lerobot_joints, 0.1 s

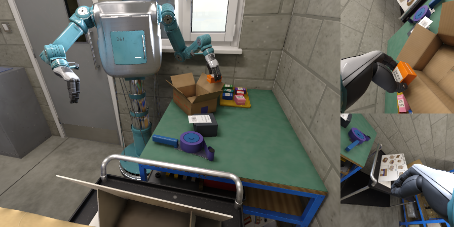R joints 45 36 -41 93 49 -53 -14, 584 -182 1092, 34 -3 -94, 66 71 22, 0, tips 15 41 124, 22 51 125, 5 50 125. L joints -27 17 46 135 27 -85 -12, 230 502 1036, -12 24 -96, -97 -23 6, 45, tips 15 -16 124, 21 -75 125, 4 -76 125. Torso joints 473. Base. Camera 1303 176 1409, -87 4 -49, 7 100 -3
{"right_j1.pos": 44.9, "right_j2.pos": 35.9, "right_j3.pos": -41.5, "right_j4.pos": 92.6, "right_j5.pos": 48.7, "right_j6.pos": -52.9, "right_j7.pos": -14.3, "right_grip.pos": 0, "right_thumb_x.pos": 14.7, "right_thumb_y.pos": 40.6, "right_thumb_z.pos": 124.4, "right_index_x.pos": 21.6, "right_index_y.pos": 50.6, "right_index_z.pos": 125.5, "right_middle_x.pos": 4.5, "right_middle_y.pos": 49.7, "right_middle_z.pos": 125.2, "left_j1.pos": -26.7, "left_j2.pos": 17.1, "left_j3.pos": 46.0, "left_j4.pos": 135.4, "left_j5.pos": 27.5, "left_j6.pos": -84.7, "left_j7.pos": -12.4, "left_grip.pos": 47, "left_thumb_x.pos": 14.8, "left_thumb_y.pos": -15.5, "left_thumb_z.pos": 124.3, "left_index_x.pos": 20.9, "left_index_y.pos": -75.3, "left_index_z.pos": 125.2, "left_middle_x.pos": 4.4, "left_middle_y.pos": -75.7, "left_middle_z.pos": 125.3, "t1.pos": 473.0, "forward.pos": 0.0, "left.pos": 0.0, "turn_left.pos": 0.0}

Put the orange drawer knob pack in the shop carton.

{"right_j1.pos": 44.8, "right_j2.pos": 35.9, "right_j3.pos": -41.5, "right_j4.pos": 92.5, "right_j5.pos": 48.6, "right_j6.pos": -52.8, "right_j7.pos": -14.3, "right_grip.pos": 0, "right_thumb_x.pos": 15.5, "right_thumb_y.pos": 43.4, "right_thumb_z.pos": 123.8, "right_index_x.pos": 21.2, "right_index_y.pos": 47.9, "right_index_z.pos": 124.5, "right_middle_x.pos": 4.6, "right_middle_y.pos": 49.3, "right_middle_z.pos": 124.6, "left_j1.pos": -30.4, "left_j2.pos": 10.9, "left_j3.pos": 36.8, "left_j4.pos": 134.5, "left_j5.pos": 16.2, "left_j6.pos": -73.7, "left_j7.pos": -6.2, "left_grip.pos": 31, "left_thumb_x.pos": 16.3, "left_thumb_y.pos": -31.7, "left_thumb_z.pos": 121.2, "left_index_x.pos": 20.4, "left_index_y.pos": -65.1, "left_index_z.pos": 123.3, "left_middle_x.pos": 3.9, "left_middle_y.pos": -69.4, "left_middle_z.pos": 123.3, "t1.pos": 474.0, "forward.pos": 0.1, "left.pos": 0.0, "turn_left.pos": 0.0}
